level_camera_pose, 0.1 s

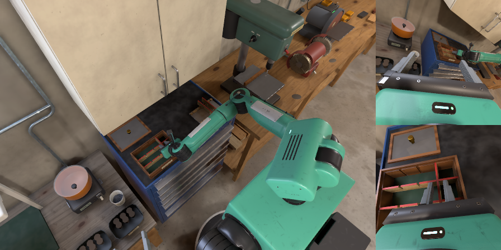R -138 1083 607, -50 66 55, 74 0 67, 24. L -205 887 106, -33 27 90, 83 -37 41, 110. Base. Camera 1134, -1 83 56, 100 1 0
R466771402450566555574500567024 L449722277467527590583463541110 B500500500

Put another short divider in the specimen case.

R468764404449565556574500567024
